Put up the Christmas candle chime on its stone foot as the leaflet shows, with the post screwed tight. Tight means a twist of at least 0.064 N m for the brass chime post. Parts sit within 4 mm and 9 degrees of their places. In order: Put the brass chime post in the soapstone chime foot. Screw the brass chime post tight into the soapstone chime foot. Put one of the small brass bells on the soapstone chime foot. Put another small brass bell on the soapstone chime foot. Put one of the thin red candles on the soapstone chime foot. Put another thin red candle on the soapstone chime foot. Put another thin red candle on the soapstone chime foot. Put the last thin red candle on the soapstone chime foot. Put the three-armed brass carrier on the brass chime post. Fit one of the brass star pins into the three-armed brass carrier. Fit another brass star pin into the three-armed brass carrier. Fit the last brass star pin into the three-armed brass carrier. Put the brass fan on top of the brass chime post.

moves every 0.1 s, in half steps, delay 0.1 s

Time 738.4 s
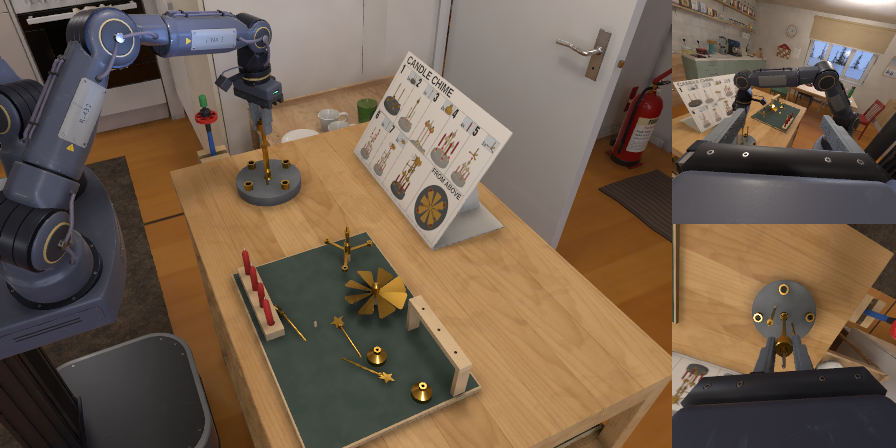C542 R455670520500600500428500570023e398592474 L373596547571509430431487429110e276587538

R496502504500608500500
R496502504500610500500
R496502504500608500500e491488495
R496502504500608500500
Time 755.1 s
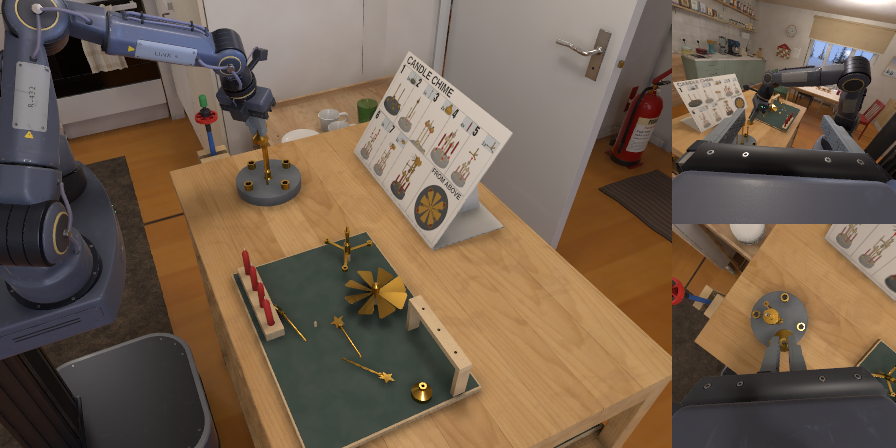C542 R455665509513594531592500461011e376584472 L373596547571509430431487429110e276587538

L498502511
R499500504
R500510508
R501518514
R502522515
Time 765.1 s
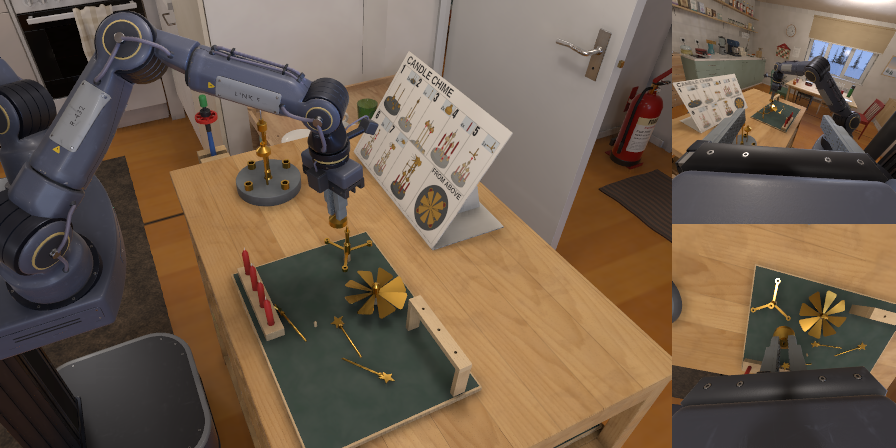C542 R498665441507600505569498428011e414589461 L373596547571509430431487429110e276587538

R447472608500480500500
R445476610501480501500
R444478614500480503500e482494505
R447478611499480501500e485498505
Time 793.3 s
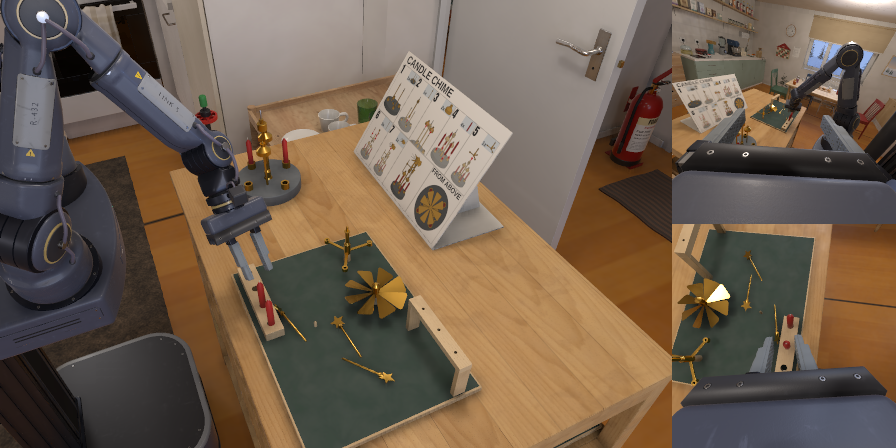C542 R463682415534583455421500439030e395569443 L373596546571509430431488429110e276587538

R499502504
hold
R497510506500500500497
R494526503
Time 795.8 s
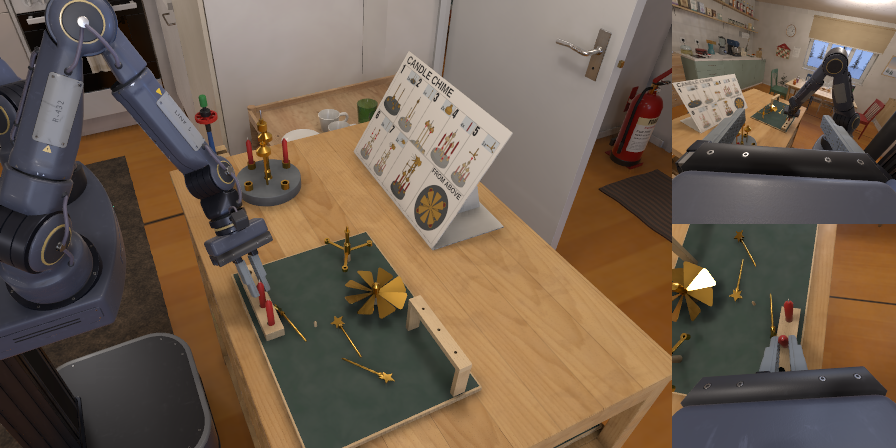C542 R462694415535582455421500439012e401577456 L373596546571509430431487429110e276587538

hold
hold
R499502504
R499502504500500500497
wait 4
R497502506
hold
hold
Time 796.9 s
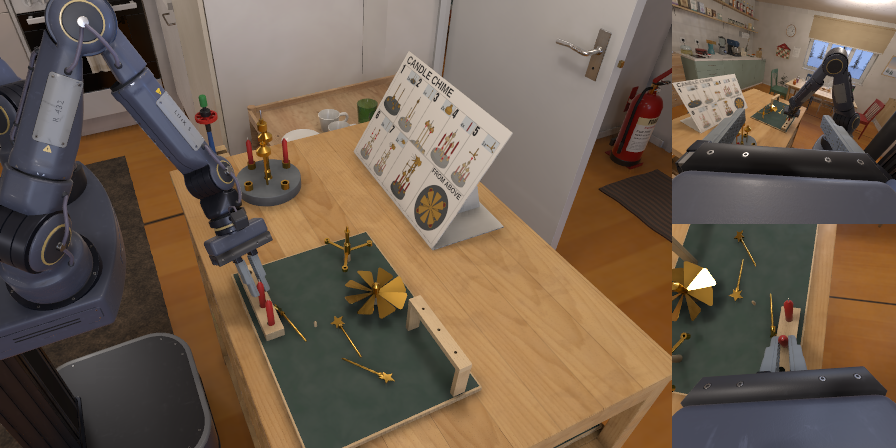C542 R462694415535582455421500439012e400578456 L373596546571509430431487429110e276587538

R497476503
R496452510501496501500
R492452539501476501500
R487464570500454500500
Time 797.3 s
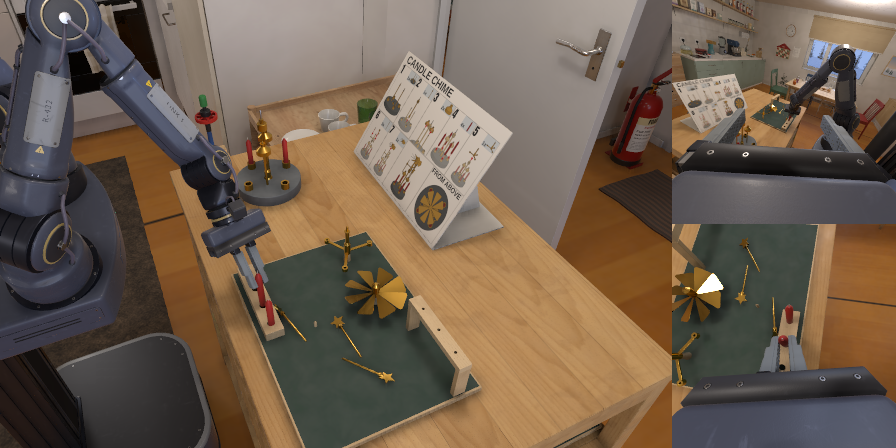C542 R462687416536583457423500436012e398573450 L373596546570509430431487429110e276587538

R484480591497438500500
R485490603499430501500e471490496
R483494607500428500500e472496504
R483492610501428499500e472498507
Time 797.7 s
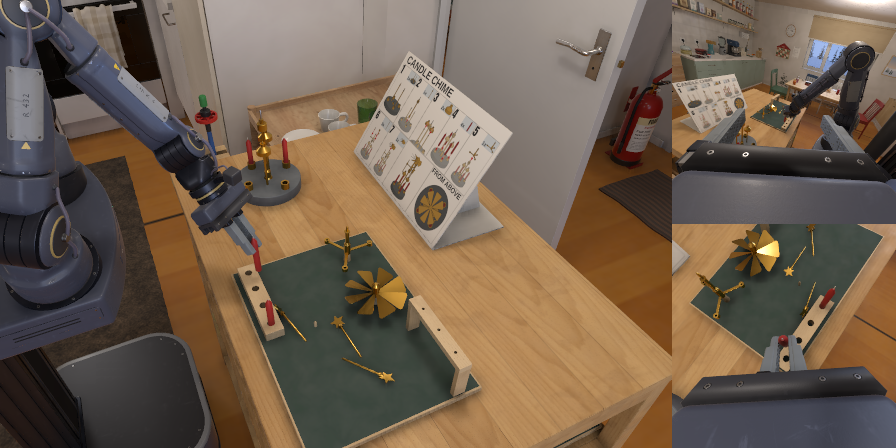C542 R458683438554582481468499405012e382569449 L373596546570509430431488429110e276587538

R482492611501428501500e471504517
R486490607500430500500e471512528
R495488606501428499500e483518533
R497492603500428503500e503520532
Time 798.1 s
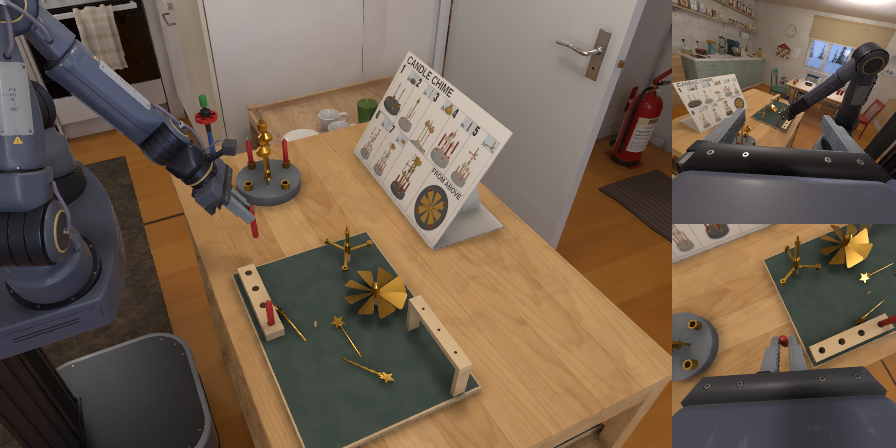C542 R454682458557582509516500401012e374570453 L373596546571509430431487429110e276587538

R509492600499428501500e527518530
R520492597499428501500e557514517
R528492594499430501500e582510502
R529492592500430500500e596508493
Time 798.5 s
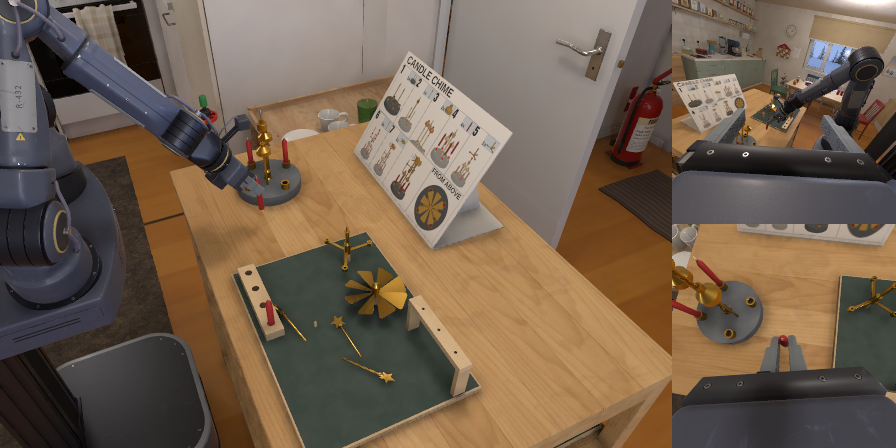C542 R457681482540583539570499429012e377576462 L373596547571509430431487429110e276587538

R531490594500428500500e603512491
R532492592500428500500e606520491
R529494589501432501500e606526491
R527498580501436501500e600530491
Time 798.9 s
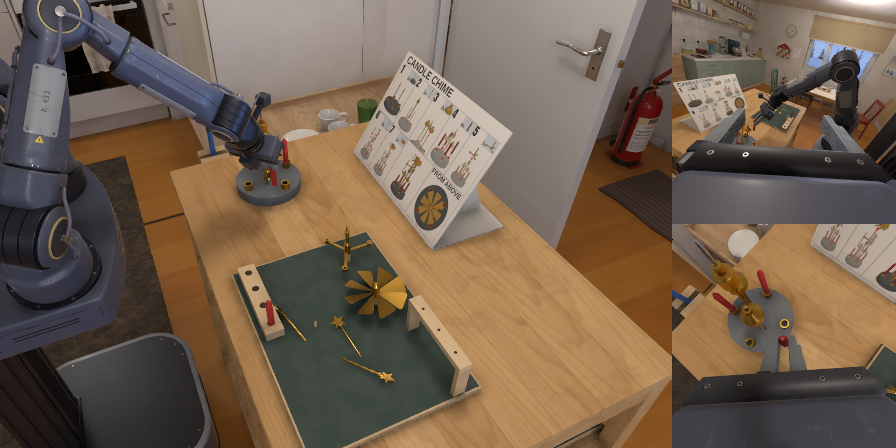C542 R463679500518583553595499469012e387580465 L373596547571509430431487429110e276587538

R519514550500458500500
R508530524501482499500
R502522510
R502508504501500501500
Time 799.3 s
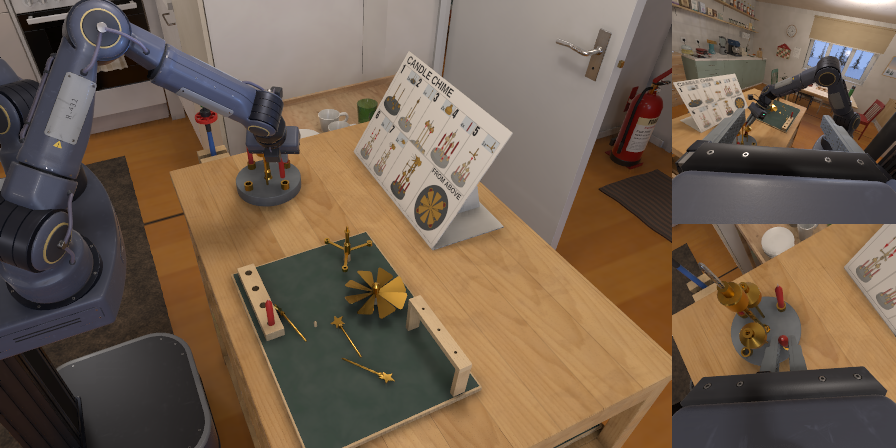C542 R465683509503583556600500495012e399588469 L373596547571509430431487429110e276587538

hold
R500502503500500500500
hold
hold
R503502500
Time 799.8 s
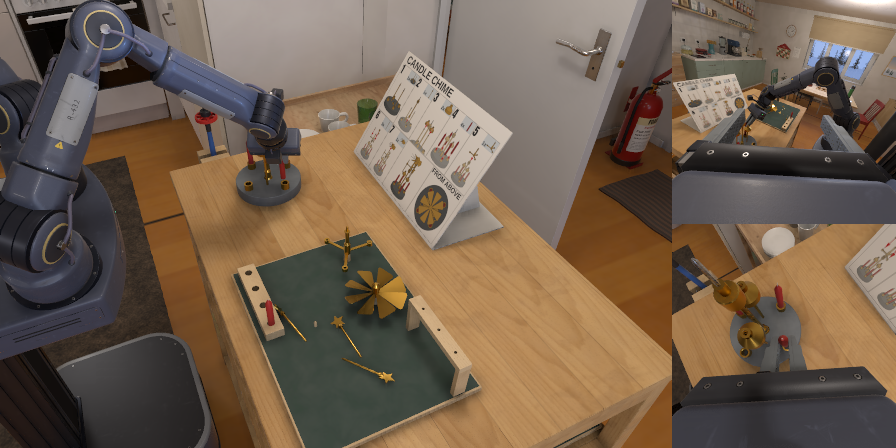C542 R466684509503583556600500495012e400588469 L373596547571509430431487429110e276587538

R507504498
hold
hold
hold
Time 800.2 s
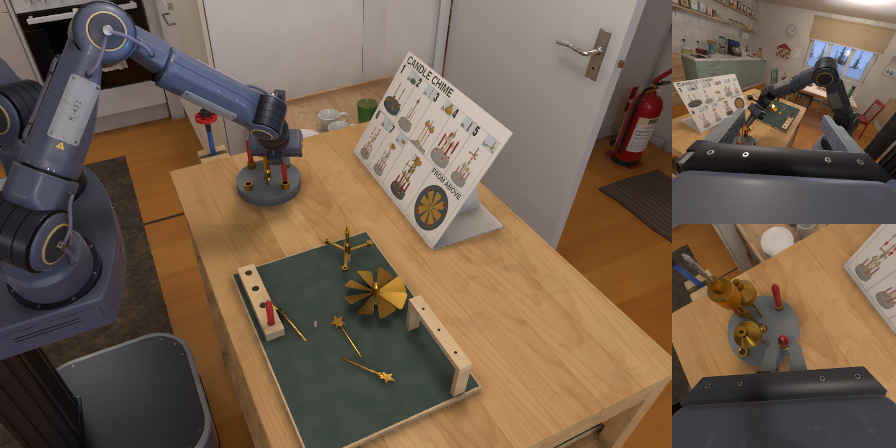C542 R467684508503583556600500495012e401589469 L373596547571509430431487429110e276587538

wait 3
R499500501
hold
R499502501
hold
R499504501
R500514503
R500526503
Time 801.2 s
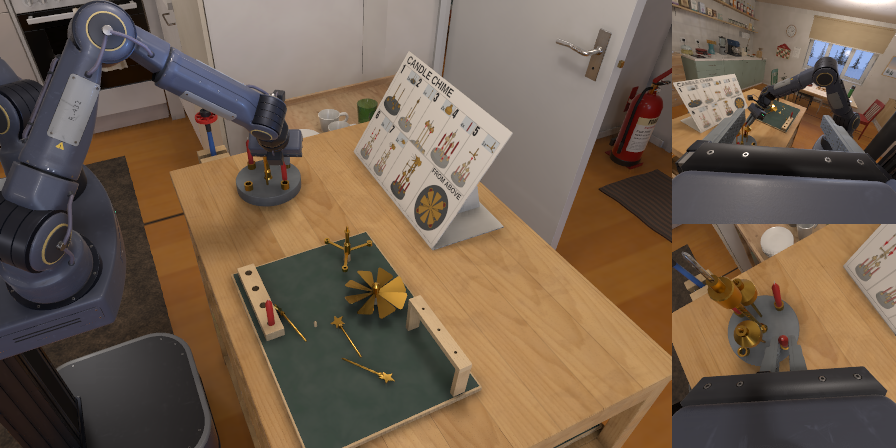C542 R467685508503583556600500495012e401589469 L373596547571509430431487429110e276587538

R500530503
R499528501
R499520501
hold
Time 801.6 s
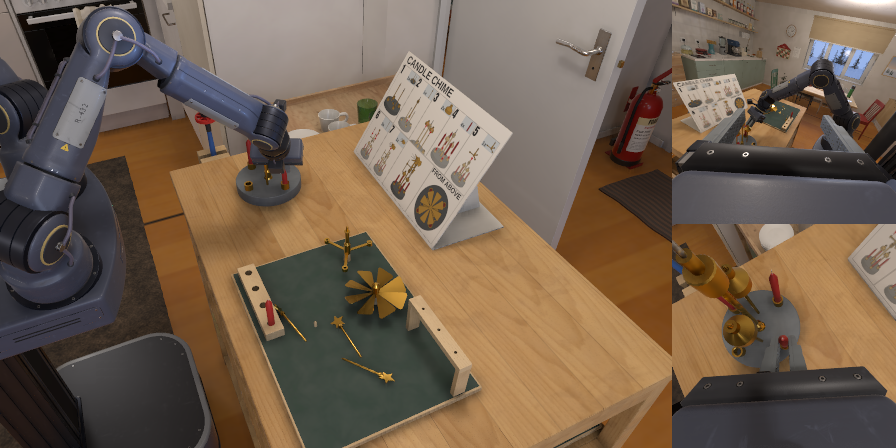C542 R467690508502583556600500495012e403591470 L373596547571509430431487429110e276587538

hold
R500502503499500501510
hold
hold
hold
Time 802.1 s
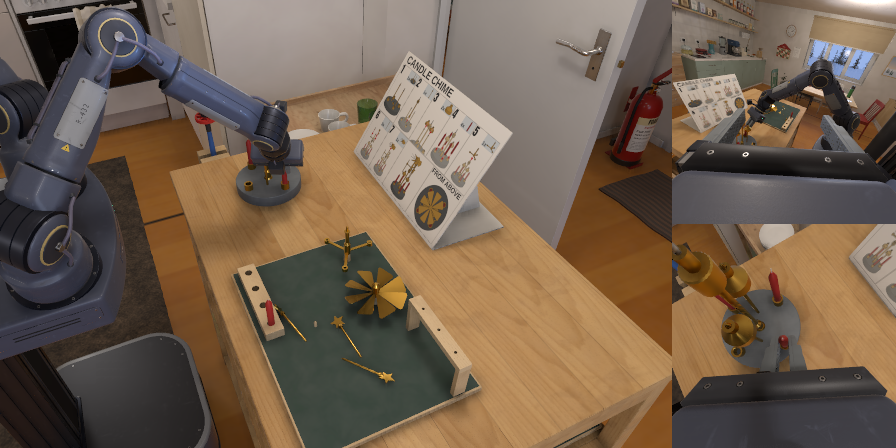C542 R467690508502583556600501495012e404592470 L373596547571509430431487429110e276587538

hold
R497500503
R497496500
R498482490
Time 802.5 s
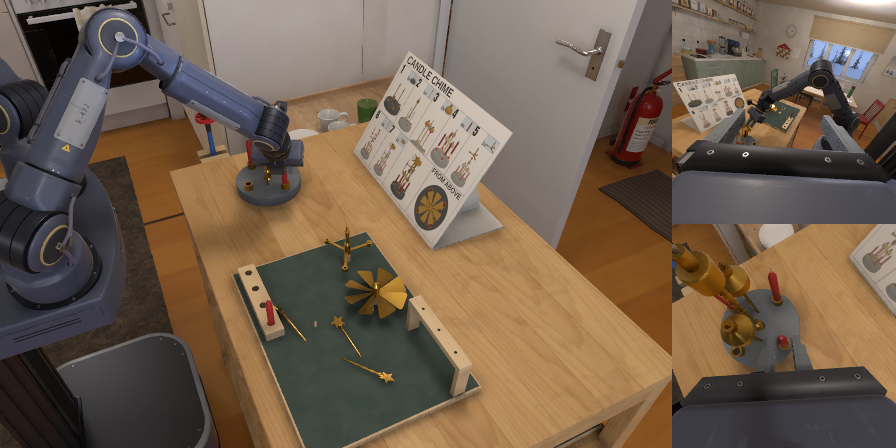C542 R467690508502583556600501495022e404592470 L373596547571509430431487429110e276587538

R498466476
R496460463500502500500
R498462452499504499500
R498476428499508499500e519462441
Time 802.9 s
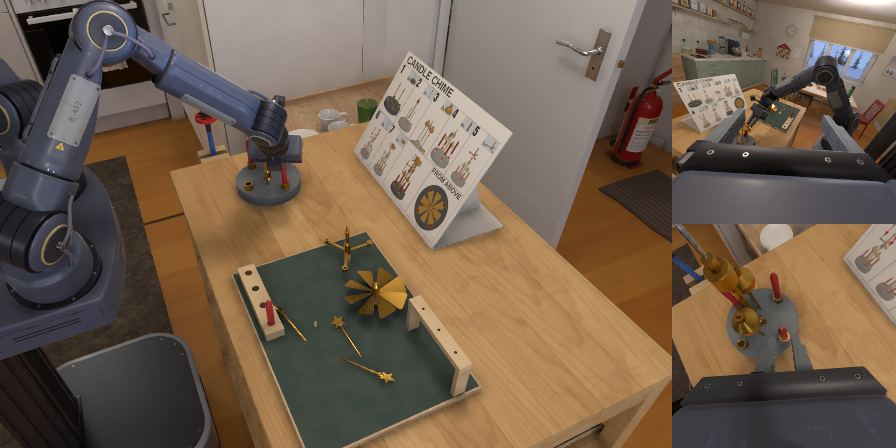C542 R467684503503583556600500494022e402586466 L373596547571509430431487429110e276587538

R497490402499514501500e527464435
R498494387499518501500e535464426
R499496377497520500500e539466419
R498496376497520500500e542472419
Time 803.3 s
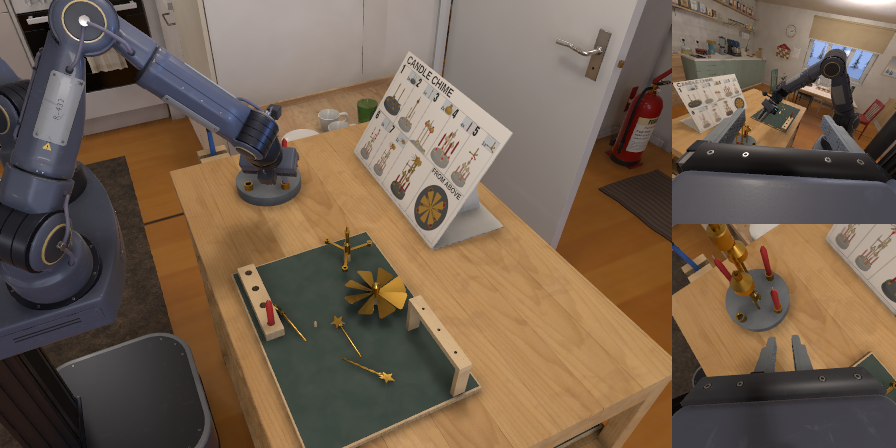C542 R467680483508583555599500485022e400578457 L373596546571509430431487429110e276587538

R498496378499518501508e545480422
R498496381499518501500e548486422
R499498377497520500500e550492421
R498498378497520500500e553498424
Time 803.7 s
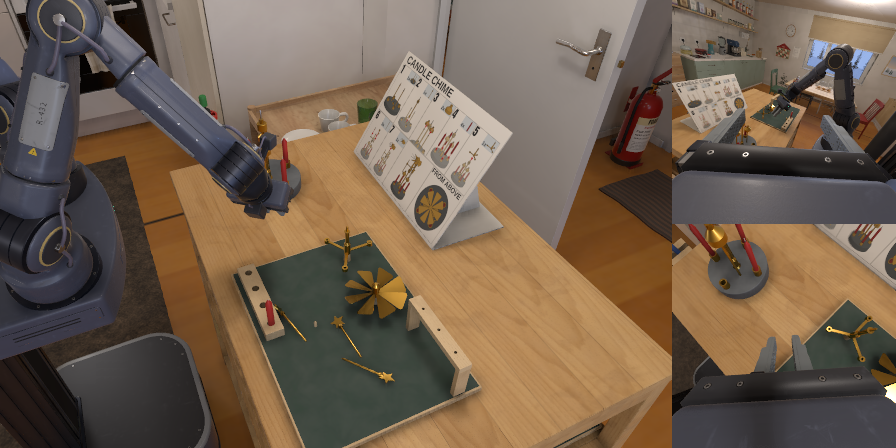C542 R467679451517583553595500468022e403571441 L373596546570509430431488429110e276587538

R496496383499518501500e556504427
R496496380497518500500e561508428 L498504514
R498496378497520500500e565514429
R498496390497518500500e567522433
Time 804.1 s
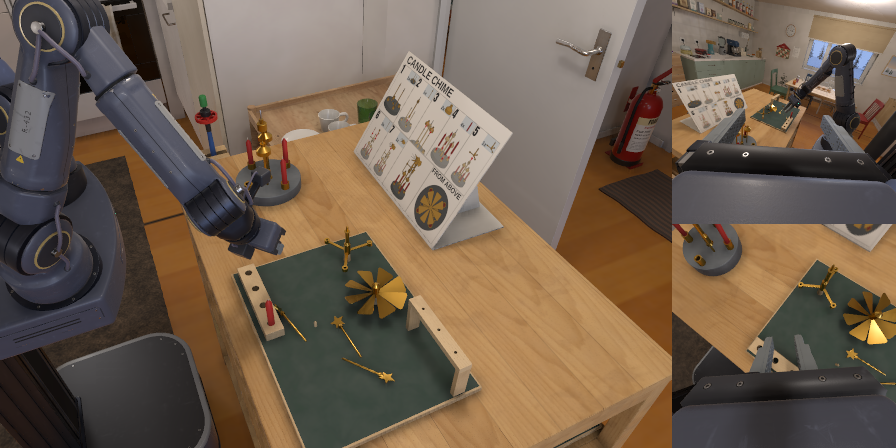C542 R467678426524584549590500456030e405569432 L373596546570509430431488429110e276587538

R497498405497516500500e570528439
R497514441499510499500e576536450
R499530475
R500524497499502501500
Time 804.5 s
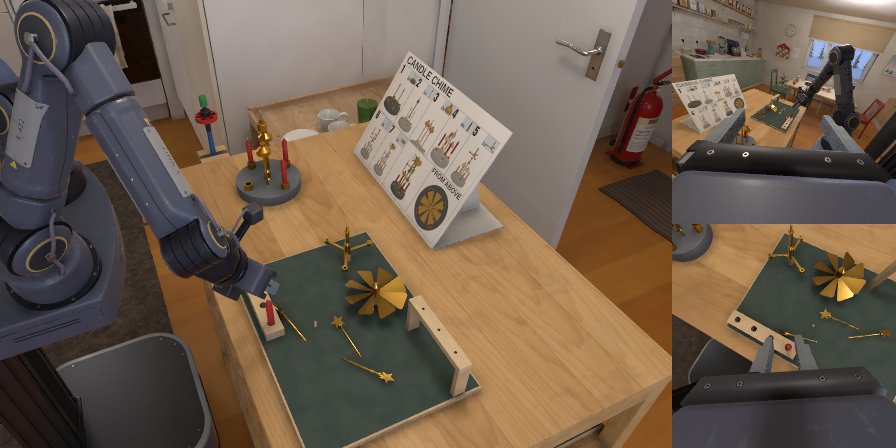C542 R467679405529584546584500446030e410570424 L373596546570509430431488429110e276587538

hold
hold
R499498504499500499500
R499498504
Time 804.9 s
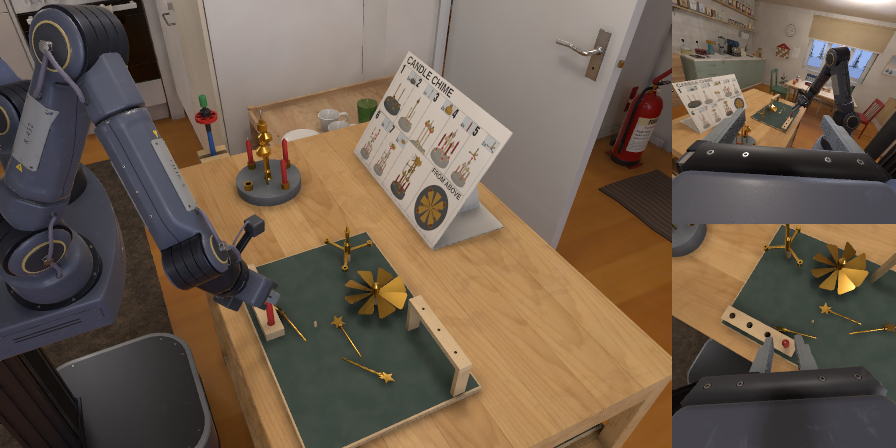C542 R467683404529584546584501446030e413572423 L373596546570509430431488429110e276587538

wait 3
R499496507
hold
R497496506
hold
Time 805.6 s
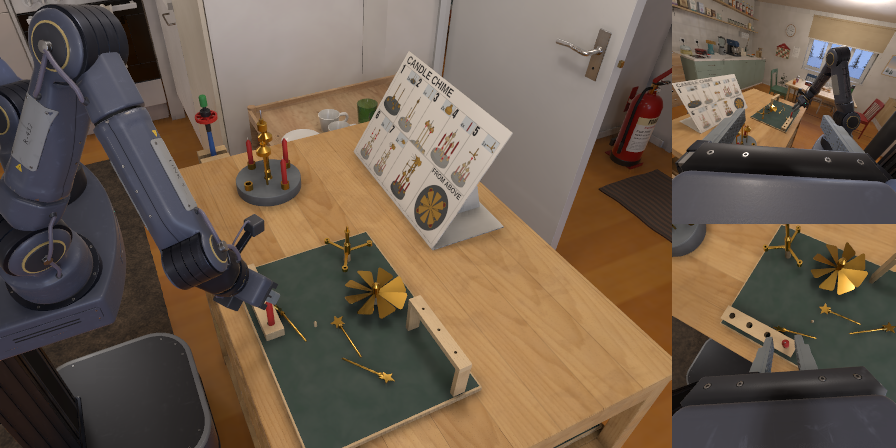C542 R467683404529584546584500446030e413572423 L373596546570509430431488429110e276587538

hold
hold
R500514506499500499497
R502530504
R500534503
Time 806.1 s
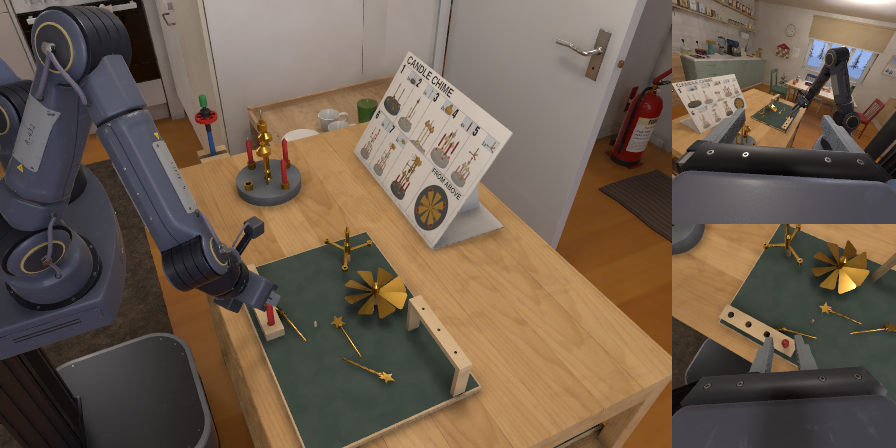C542 R467685404530584545584500446030e414572423 L373596546570509430431488429110e276587538

R500532503
R499532504 L496506516
R499528504
R499516504
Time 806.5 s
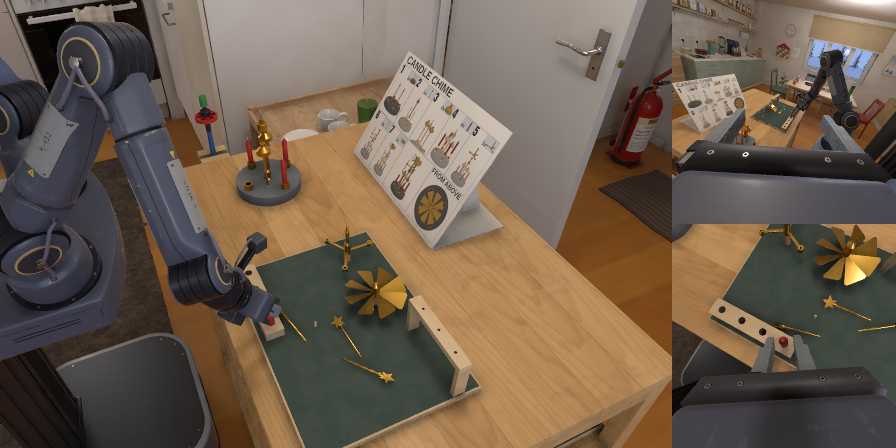C542 R467693404529584545584500446027e422577422 L373596546570509430431488429110e276587538

hold
hold
R499498504500500500497
hold
hold
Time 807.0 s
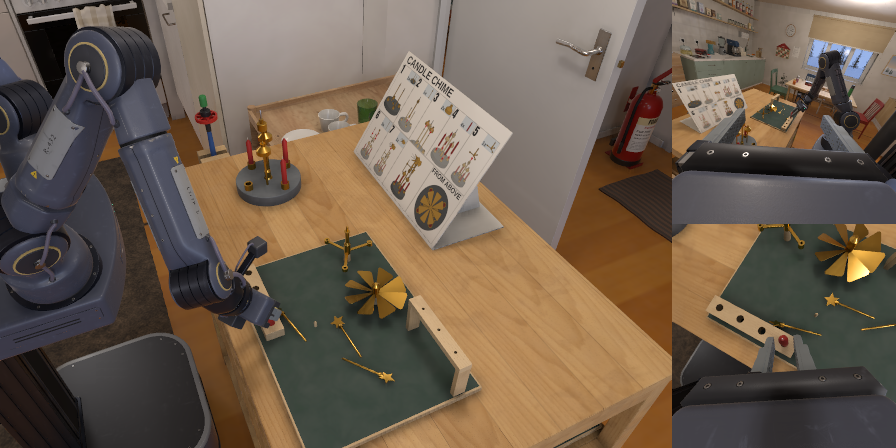C542 R467694404529584546584500446027e423578422 L373596546570509430431488429110e276587538

hold
R500498506499500499497
hold
R499498504500500500497
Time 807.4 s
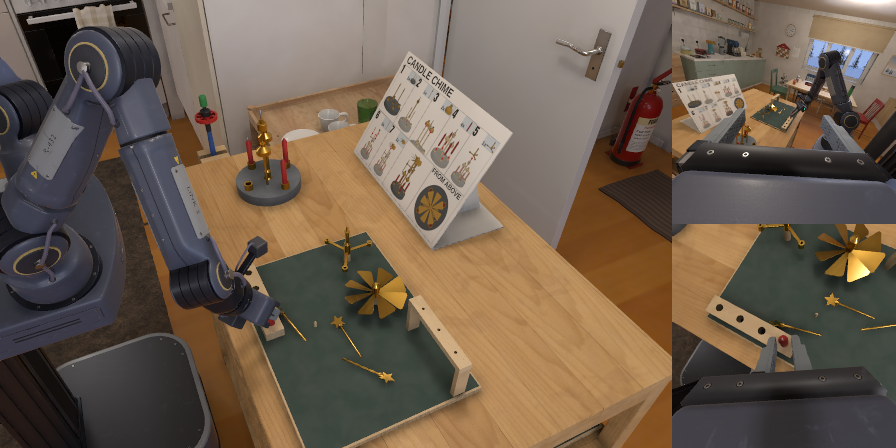C542 R467694404529584545584500446021e423578422 L373596546570509430431488429110e276587538

hold
R499498504499500499497
R500498506
R500498506500502500497
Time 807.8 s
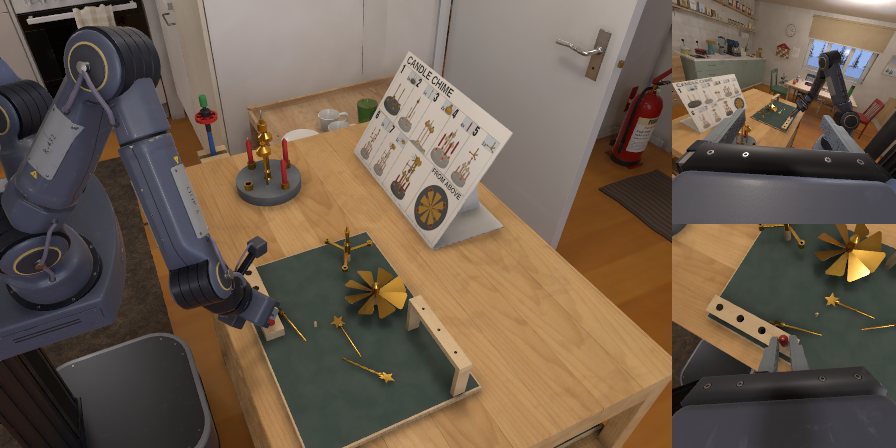C542 R467694404529584545584500446015e423578422 L373596546570509430431488429110e276587538

hold
R499500504500500497497
hold
R500498506500500500500
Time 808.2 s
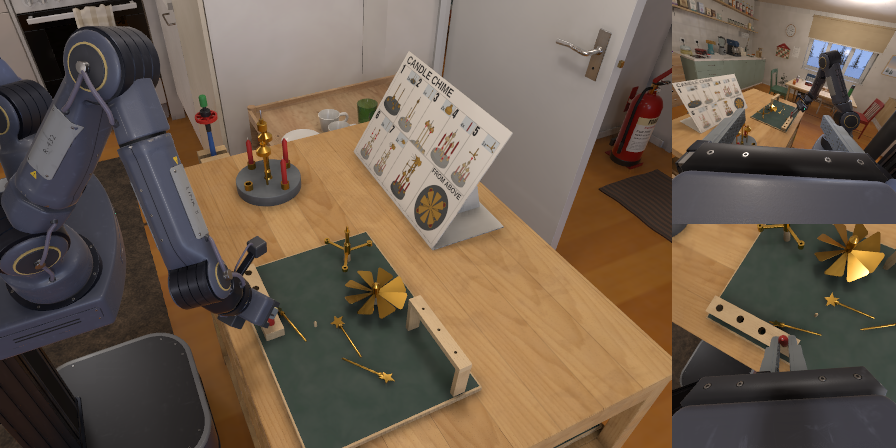C542 R467694404530584546584500445012e423578421 L373596546570509430431488429110e276587538

hold
hold
hold
R499472504
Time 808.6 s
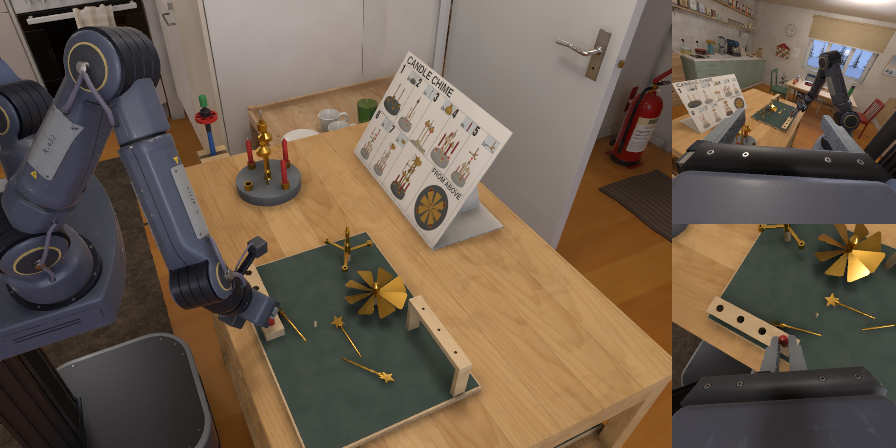C542 R467694404529584546584500446012e423578422 L373596546570509430431488429110e276587538

R498446511e498496487
R492442544e482488505
R485448581e471484517
R479456608e466484523
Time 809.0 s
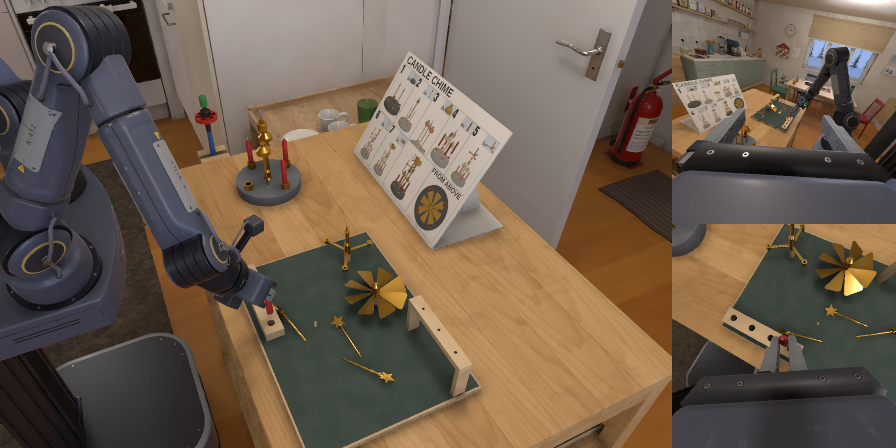C542 R466684410530584546584500445012e414572424 L373596546570509430431488429110e276587538

R474464623e464488527
R472470629e466492528
R470470630e464496530
R471474626e471500528
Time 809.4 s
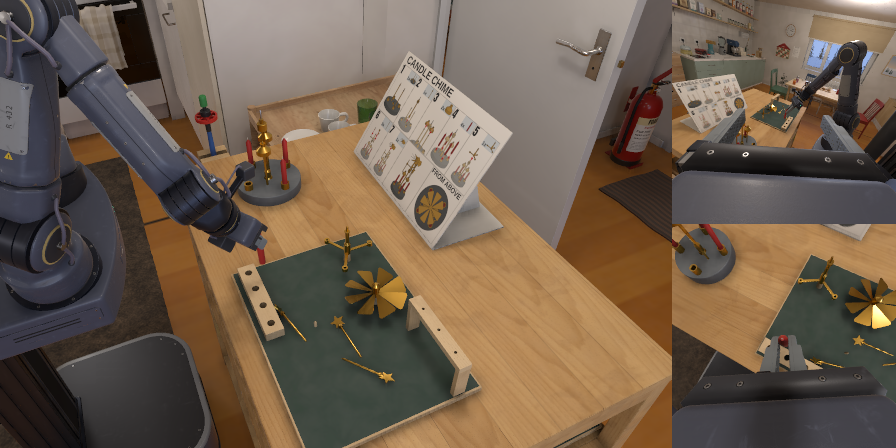C542 R461676435530584545584499445012e395566434 L373596546570509430431488429110e276587538

R472480629e474504528
R470488630e483508528
R470498630e490510532
R473506627e499514531
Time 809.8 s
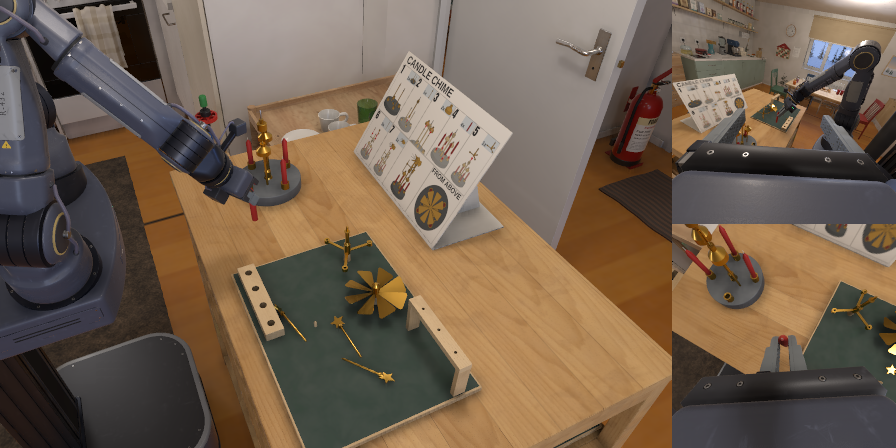C542 R454673462530584545584499445012e380567447 L373596547571509430431487429110e276587538

R473512627e503518532
R474514626e503520532
R474514626e501522531
R477514617e504520525
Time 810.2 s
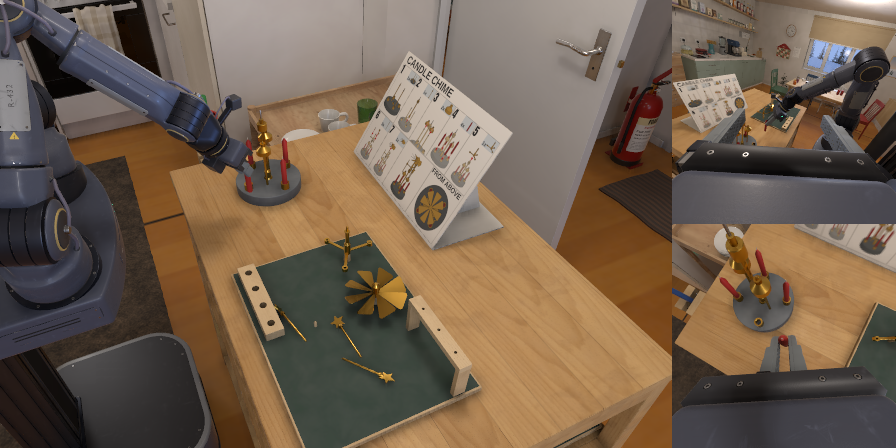C542 R448676490530584545584499445012e370574461 L373596547571509430431487429110e276587538

R479514603e511516521
R489524566e526506510
R496532531e544498500
R500520508e545486487
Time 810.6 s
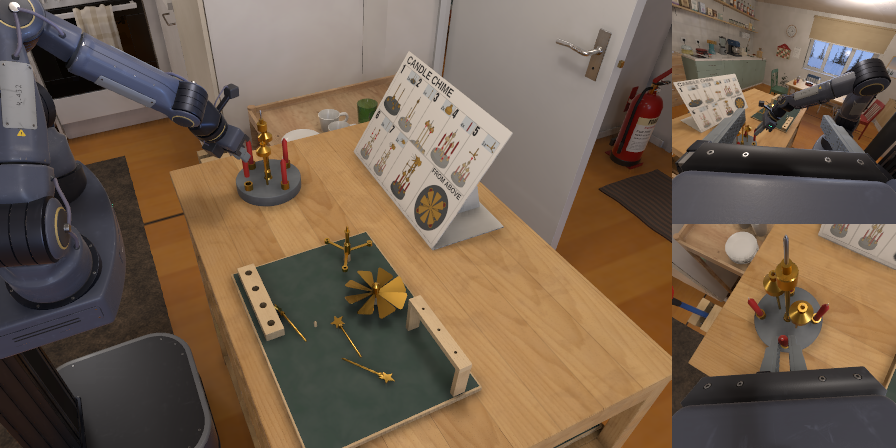C542 R444681508530584545584499445012e365583471 L373596547571509430431487429110e276587538

hold
hold
hold
R500514503
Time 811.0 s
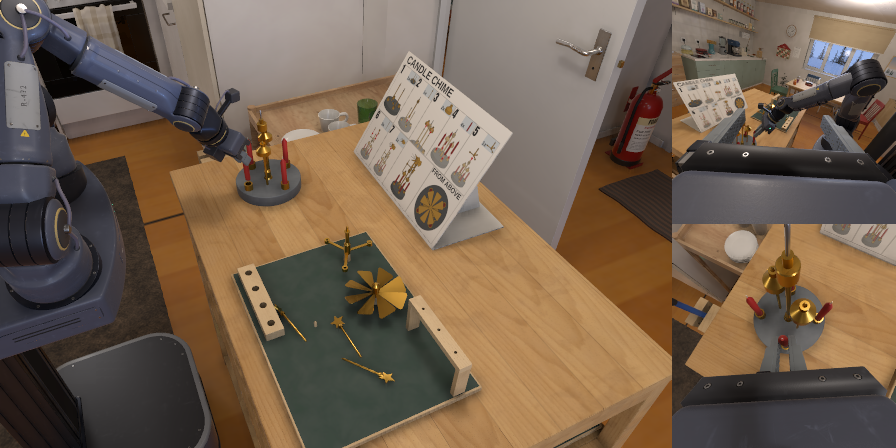C542 R444683508530584545584500445012e366584472 L373596547571509430431487429110e276587538

R499528501
R500532503
R499528504
R500516503
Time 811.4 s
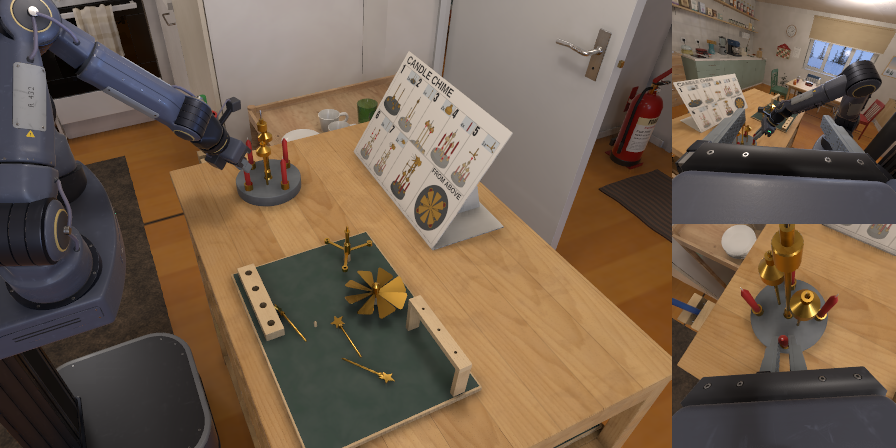C542 R444690507530584545584500445012e370586474 L373596547571509430431487429110e276587538

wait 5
R500500503
hold
hold
R500500503499500501510
hold
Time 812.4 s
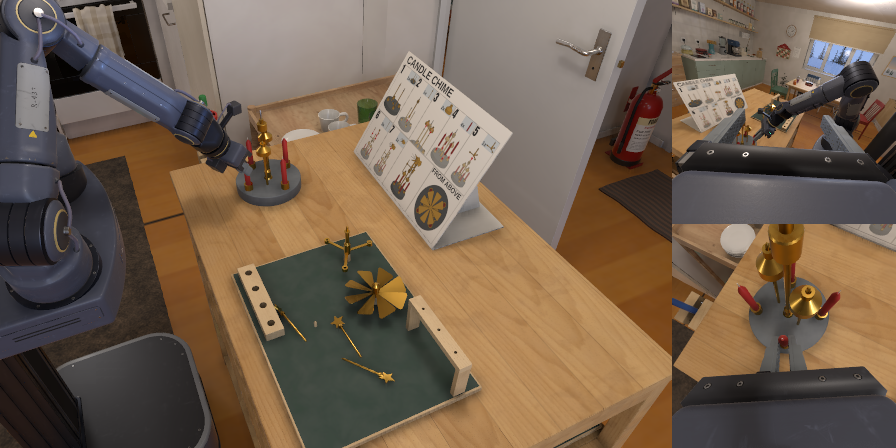C542 R444690507530584546584500445012e370586475 L373596547571509430431487429110e276587538

hold
hold
hold
hold
R496488499
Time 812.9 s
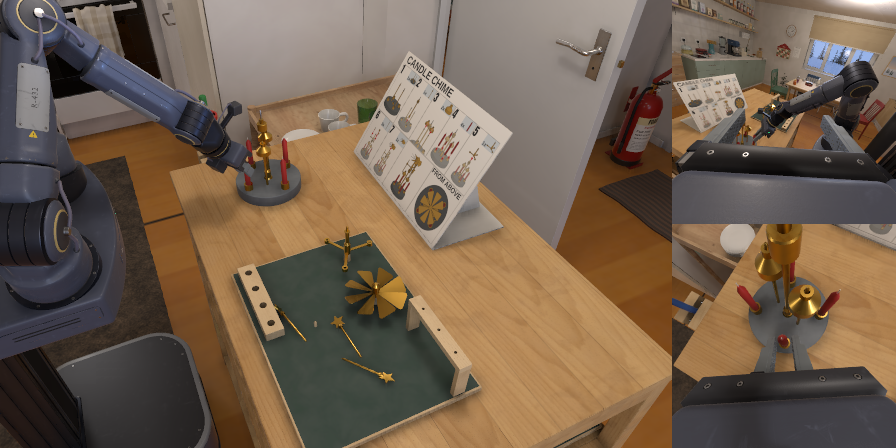C542 R445690507530584546584500445022e370586475 L373596547571509430431487429110e276587538

R487470488
R489458476500502500500
R501456466499504499500e513454450
R529468453497512500500e532464459
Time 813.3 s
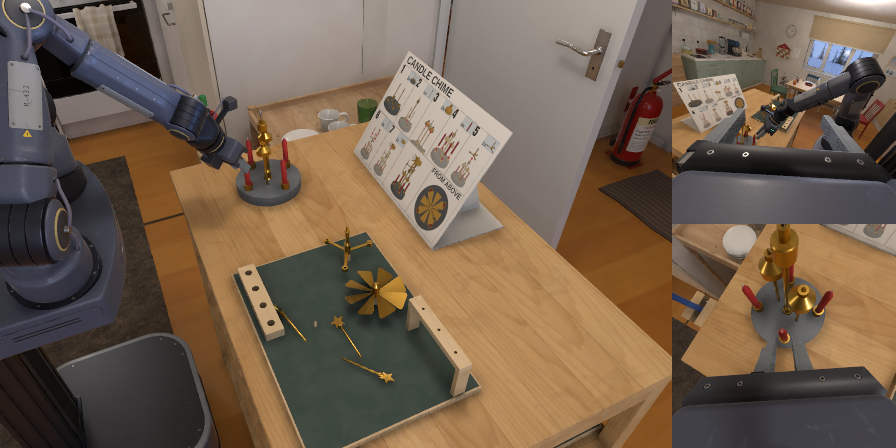C542 R443685504530584546583500445022e368582470 L373596547571509430431487429110e276587538

R567482439500522500500e564476469
R593494425500530500500
R600496421500532500500 L500502511
R601494419500534500510
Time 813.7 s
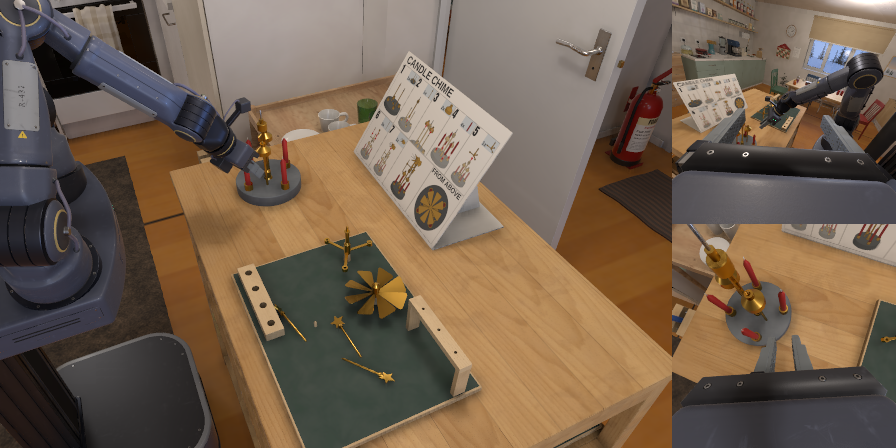C542 R456680490537583541574500433022e372580468 L373596547571509430431487429110e276587538

R600494421499532499500e601502482
R603496418499532499500e605510483
R598498419500532500500e609514476
R600498418501534499500e612518470
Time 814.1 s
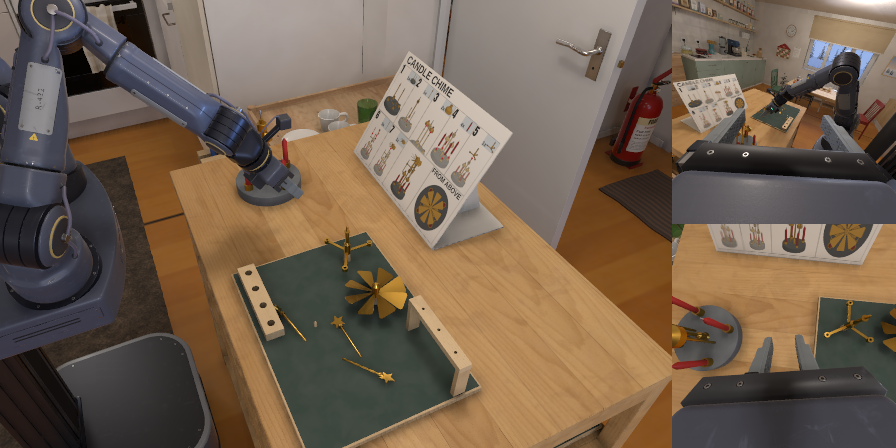C542 R479679472546583531556500417032e387582468 L373596547571509430431487429110e276587538

R597498421500532497500e612524470
R581508433499526499500
R557526452500520500500
R531540475500512500500
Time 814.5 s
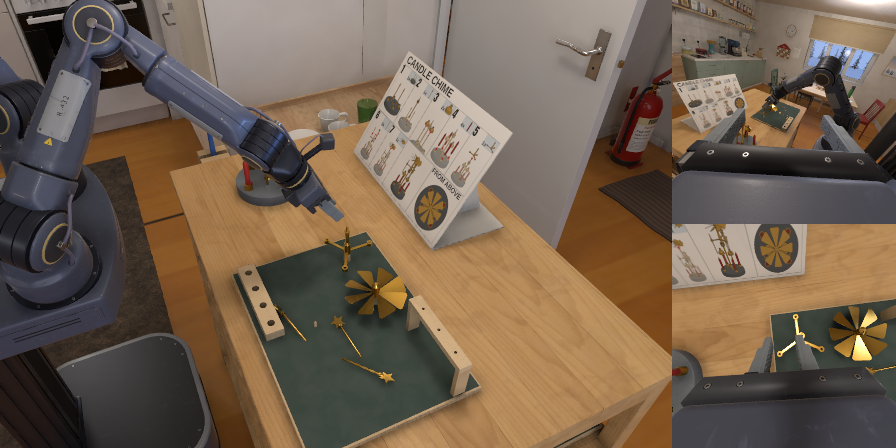C542 R500680454553583519535500406032e402588468 L373596547571509430431487429110e276587538

R511546494
R500538503
hold
R497504506
